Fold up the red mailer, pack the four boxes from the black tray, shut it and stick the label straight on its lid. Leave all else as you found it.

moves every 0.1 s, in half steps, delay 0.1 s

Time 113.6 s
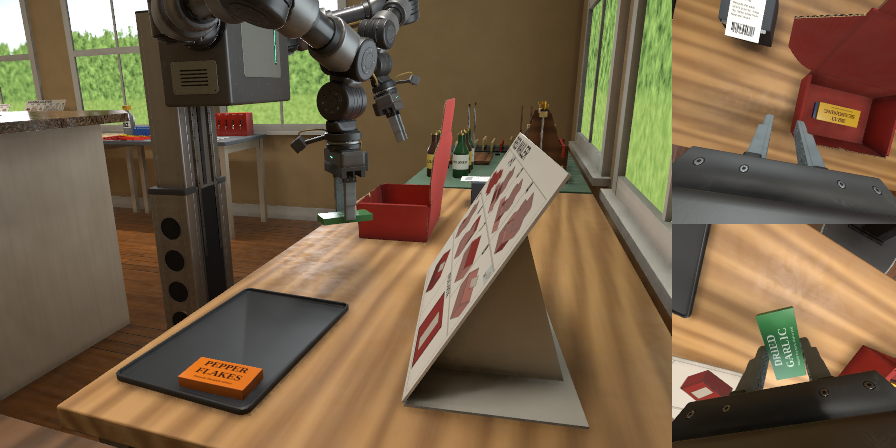C515 R506561493500600499460501592044e480464446 L546538601532594489468500405030e552443653

R568476632502436500500e608482607
R568478632502436500500e599478613
R570482632500438500500
R570486634500438500500
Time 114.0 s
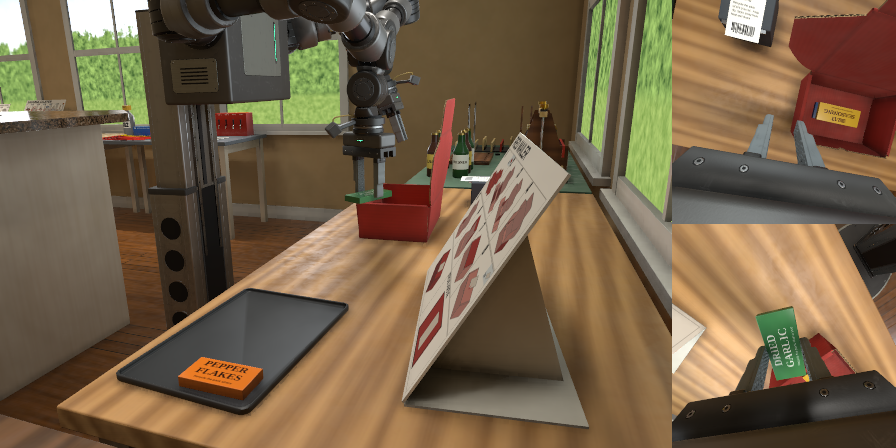C515 R520556519500600500425500566044e501460468 L546538601533594489468500405030e552442653

R568492632500438500500
R569492628500442498500
R563496617500462498500e542492625
R555500606502482498500
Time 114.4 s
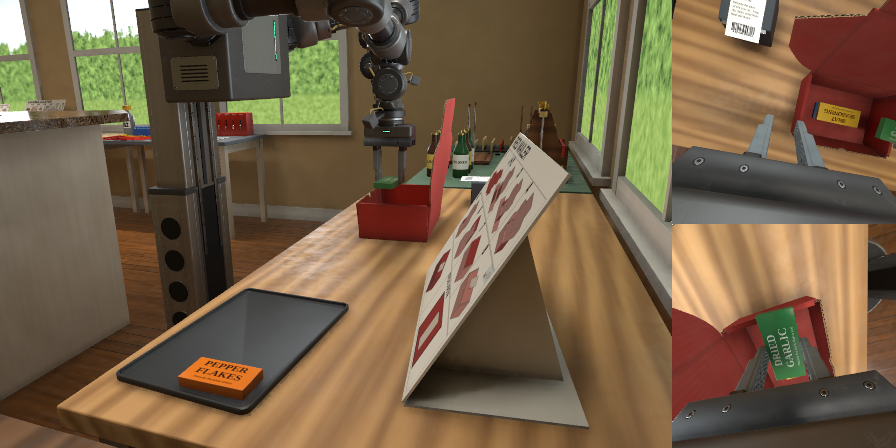C515 R533555544500600500406500534044e513460494 L546539601532594489468500405030e552443653

R543508582
R531514560
R516518532500500500500
hold
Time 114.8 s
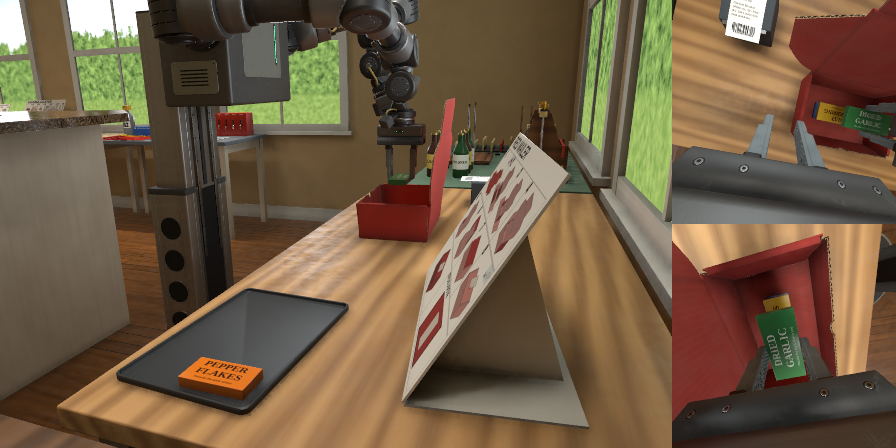C515 R540558558500600500405500532044e515462508 L546538602532594489468500405030e552443653

hold
R500498498
hold
R502518500
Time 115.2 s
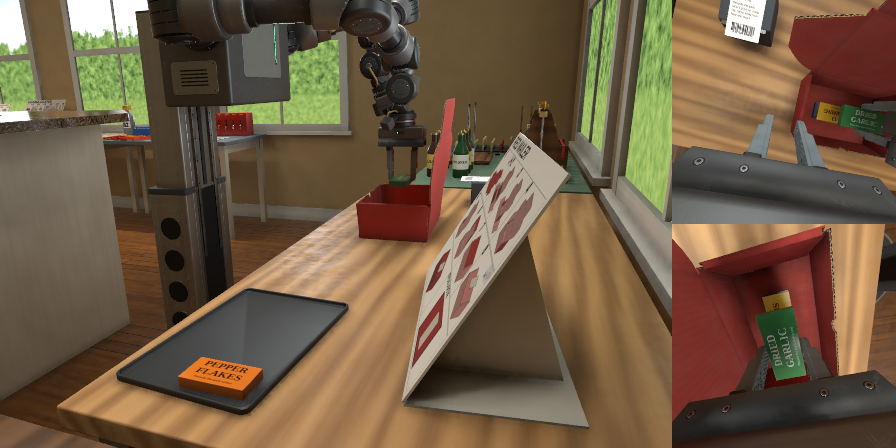C515 R540558558500600500405500532044e515462509 L546538601532594489468500405030e552443653

R502554500
R500584500
R500592500
R500578500
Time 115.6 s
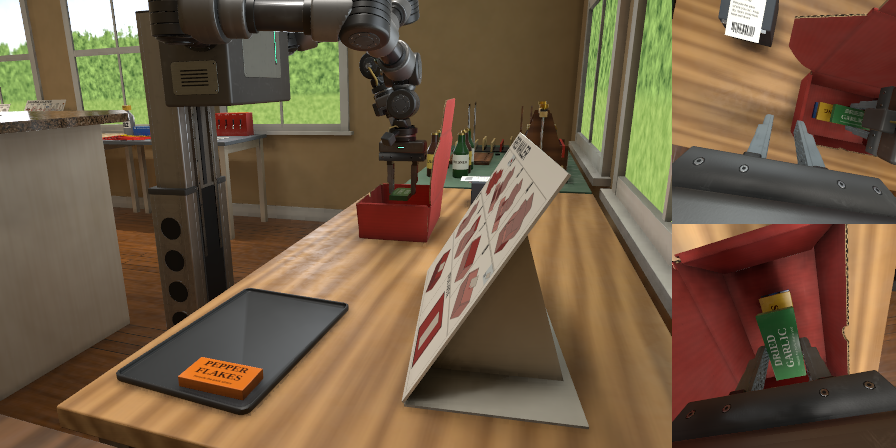C515 R540571558499600500405500532044e515472511 L546538601532594489468500405030e552443653

R500550500
R500522500500500498518
R500508500
hold
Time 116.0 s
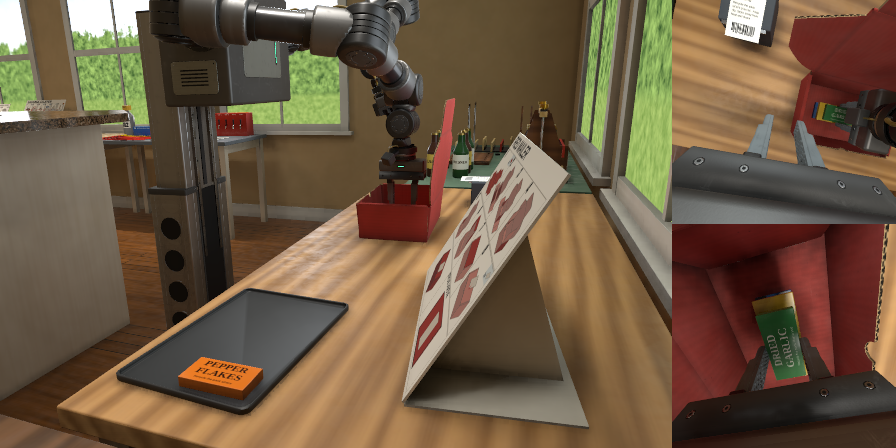C515 R540578558500600500405500532051e515478512 L546538601532594489468500405030e552443653

hold
hold
hold
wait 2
R500454498e505464493
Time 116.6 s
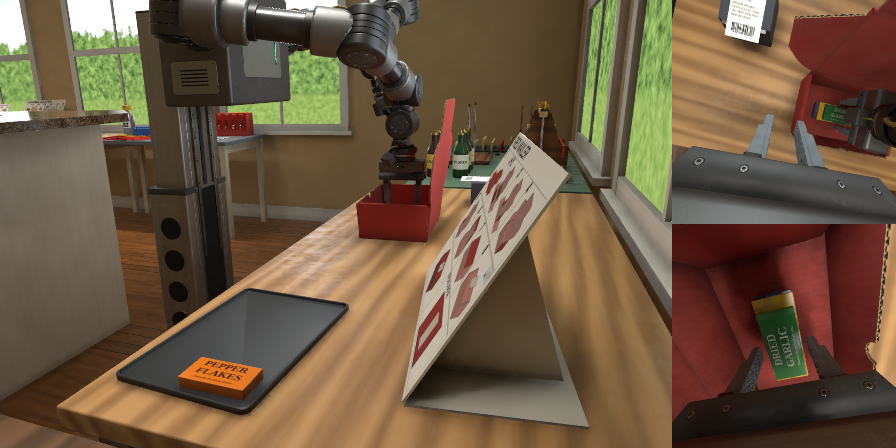C515 R540578558500600500405500532062e515478512 L546538601532594489468500405030e552443653

R497412492e504428477
R486400464500504500500
R467426429500510500500
R452458391500522502500
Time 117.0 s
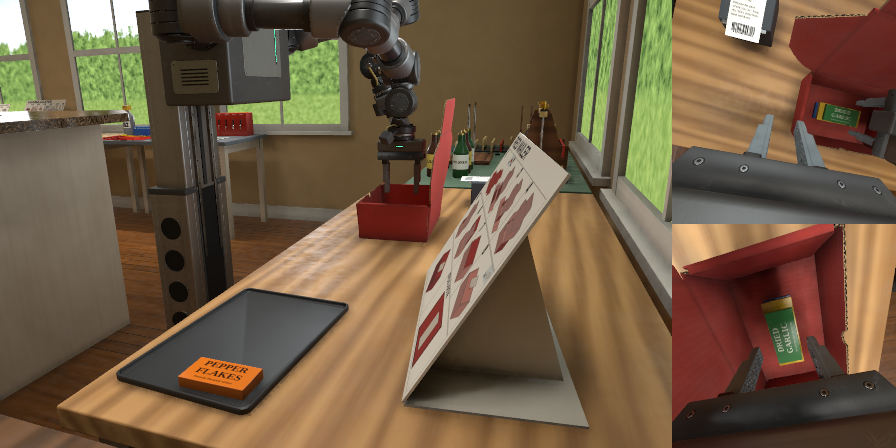C515 R538562551501600500406501535062e514465502 L546539602532594489468500405030e552443653

R445482370500532502500
R441496360500540502500e450494363
R439500358500542500500e437494363
R437500361500542500500e426498367
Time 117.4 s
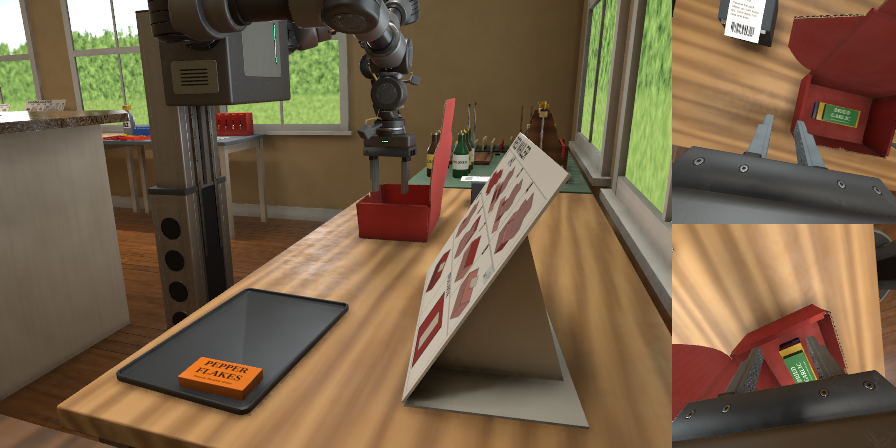C515 R527560525501600500418500557062e505463475 L546538601532594489468500405030e552443653

R437502363500540502500e417498374
R437502363500540502500e408494382
R439504362500540500504
R439502362500542500500
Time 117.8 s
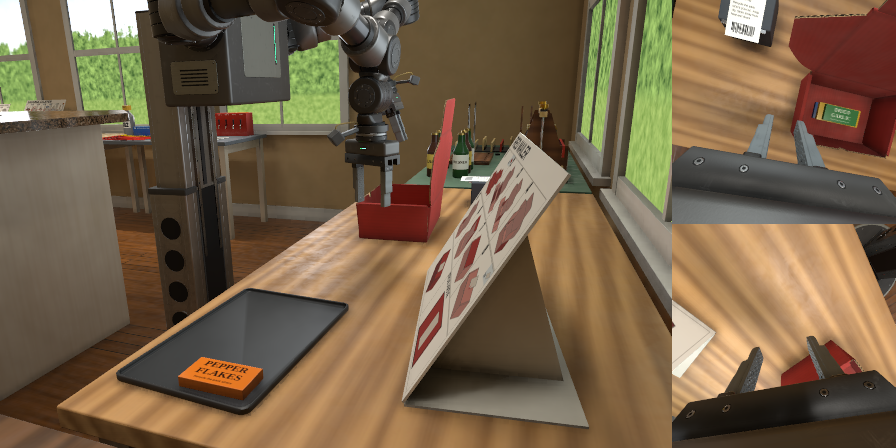C515 R514561497501600500437500577062e487463451 L546538601532594489468500405030e552443653

R438502365500540502500
R435502363498540502500
R438502365498540500508e378494432
R438502365498540500500e378494442
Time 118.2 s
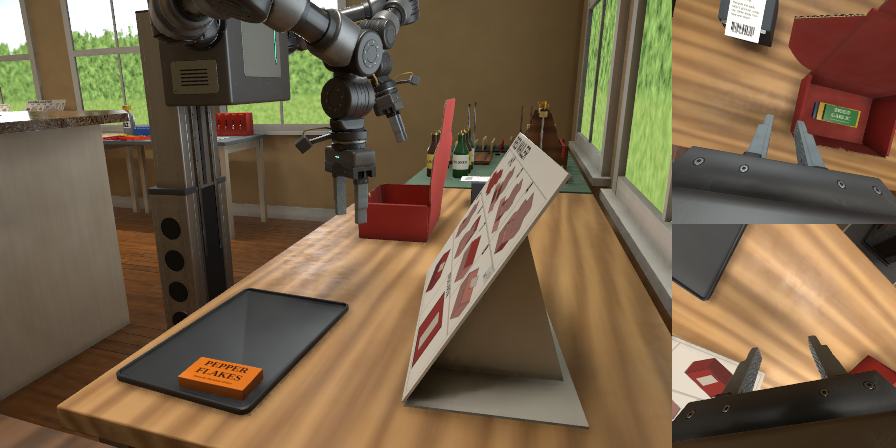C515 R502561470500600500461500592074e463463434 L546538601532594489468500405030e552443653

R440502364500540500500e378498452
R435502363500542500500e380502464
R437502363500542500500e392500474
R438502365498540500500
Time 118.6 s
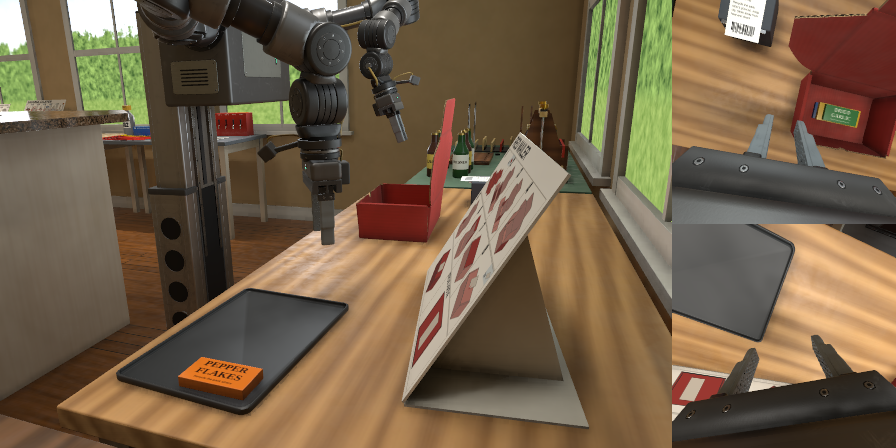C515 R490561443500600501488499599074e439463427 L546538601532594489468500405030e552443653

R438504365498540500500
R438504367498540500500
R438502365500542500500
R437502363500542500500
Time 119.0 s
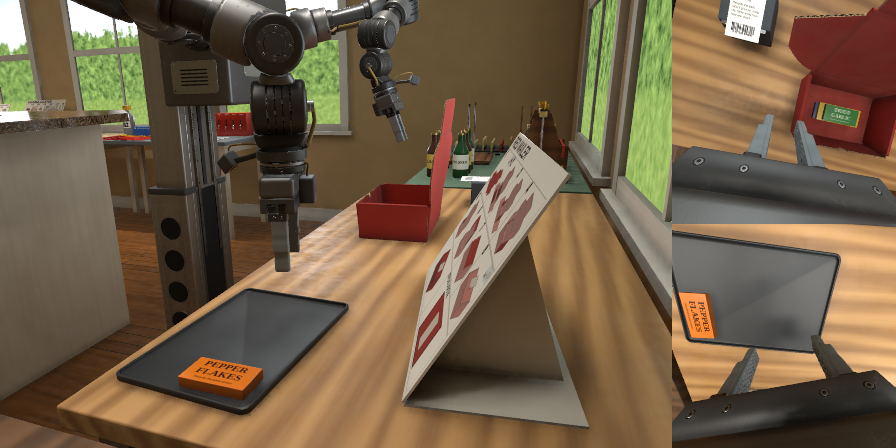C515 R477562416500600501516499599074e424464425 L546538601532594489468500405030e552443653

R438504367498538500500
R441506374498528500500e498500500
R450506391498516500500
R465514415
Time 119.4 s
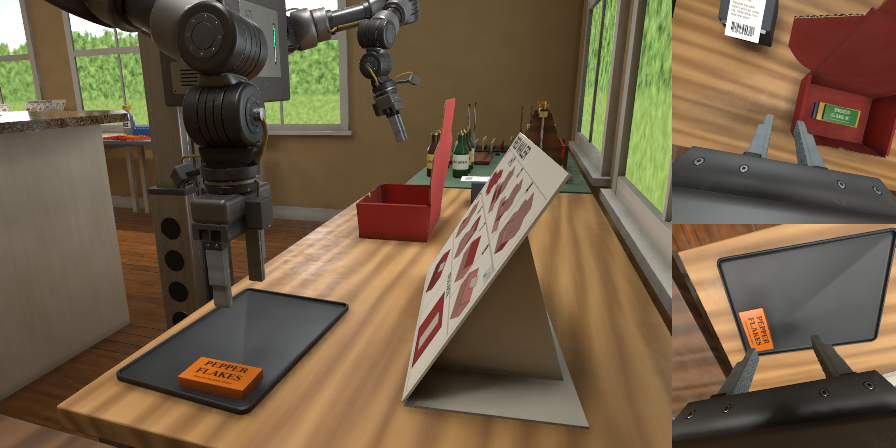C515 R466563392501600501536499593074e423465425 L546538601533594489468500405030e552443653

R476524441
R489520470
R496510489
hold
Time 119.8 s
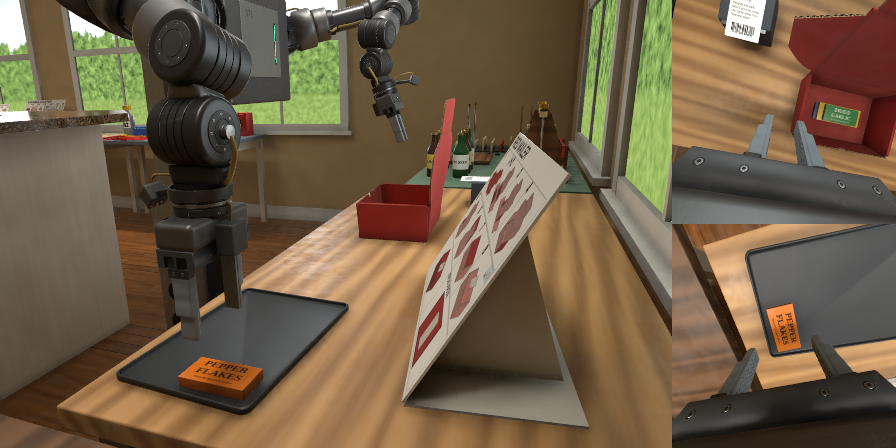C515 R462567383500600500536500593074e427467425 L546538601532594489468500405030e552443653

hold
hold
hold
hold
R502500502
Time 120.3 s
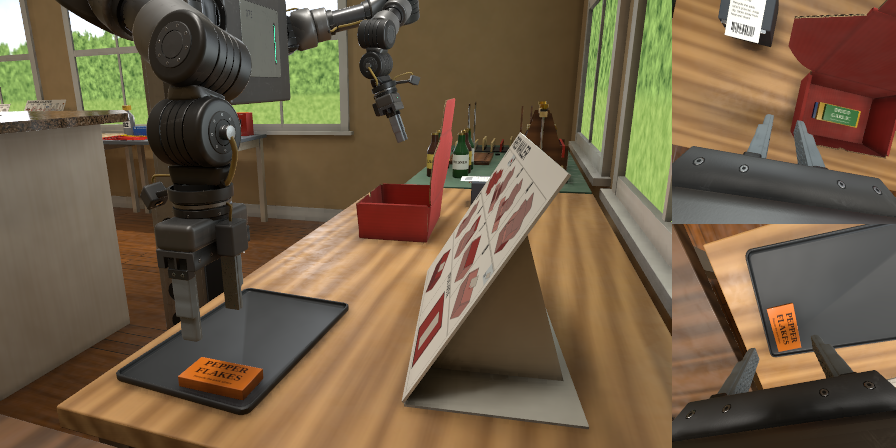C515 R462567384500600500536500593074e427467425 L546538601532594489468500405030e552443653

R502500502
hold
hold
R474506488500502500500
R445512475500506500500
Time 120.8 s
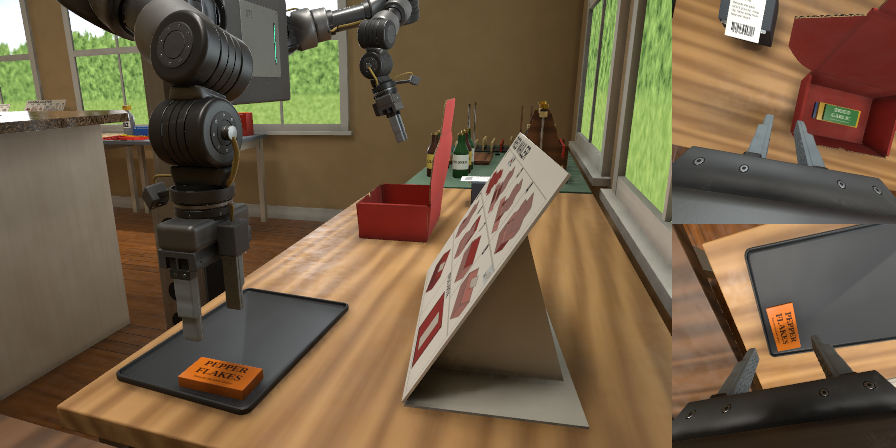C515 R462567383500600500536500593074e426468425 L546538601532594489468500405030e552443653

R425516466500508500500
R429516468500508500500
R436516471
R451512478500504500500
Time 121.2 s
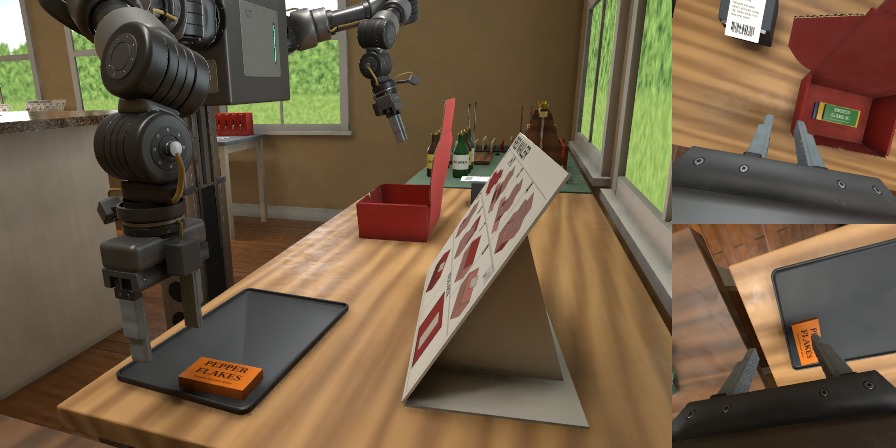C515 R447570377500600500541500591074e422470425 L546538601533594489468500405030e552443653

R471504487
R487500494
hold
hold
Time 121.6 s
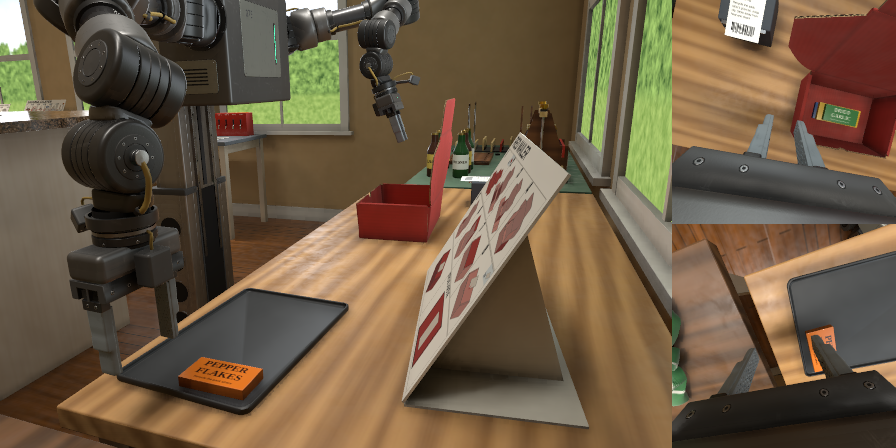C515 R444571375500600500542500591074e421471425 L546538601532594489468500405030e552443653

hold
R469500509500496500500
R440500517500490500500
R424500519500490500500
R436500517500492500500
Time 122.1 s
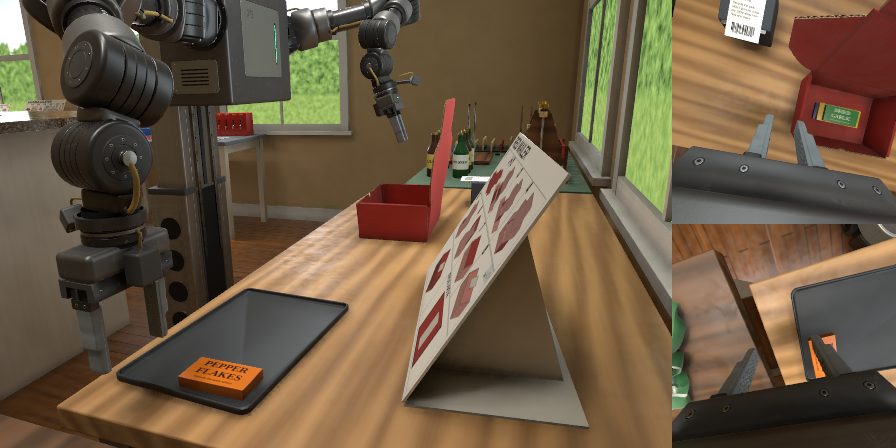C515 R436571377500600500538500593074e411469426 L547539601532594489468500405030e552443653

R461500511500496500500
hold
hold
hold
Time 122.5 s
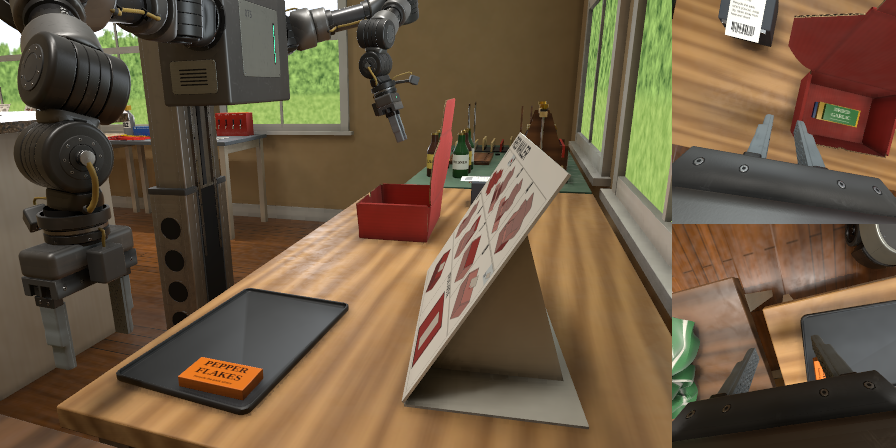C515 R430571379500600500535500594074e406469426 L546538601532594489468500405030e552443653

hold
hold
R498498500
R498498498
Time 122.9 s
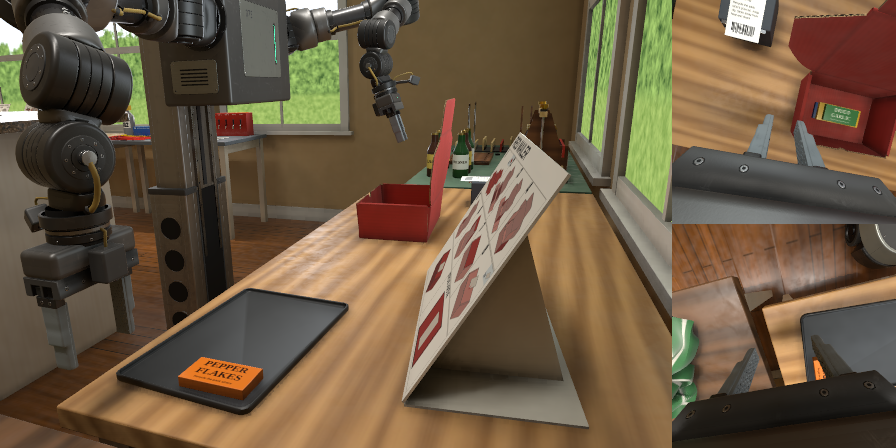C515 R430571379500600500536500593074e406469426 L546538601532594489468500405030e552443653

R498498498
hold
hold
R527500489
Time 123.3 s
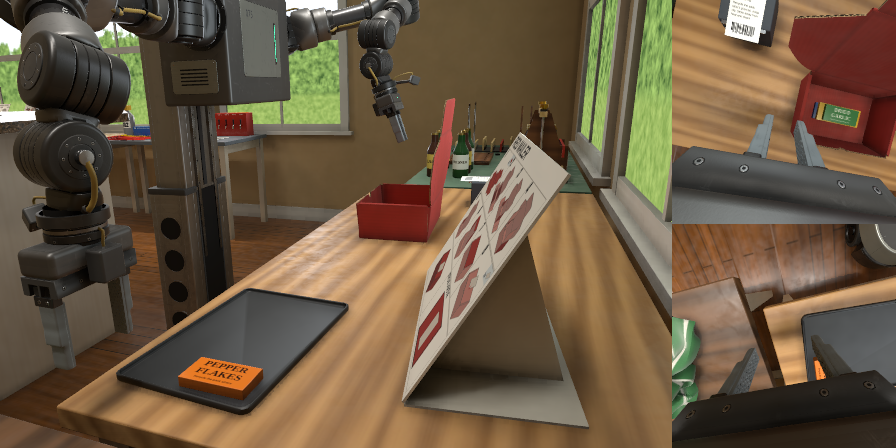C515 R429571378500600500536500593074e406469426 L546538601532594489468500405030e552443653

R551500479
R565500474
R557500478
R534500488
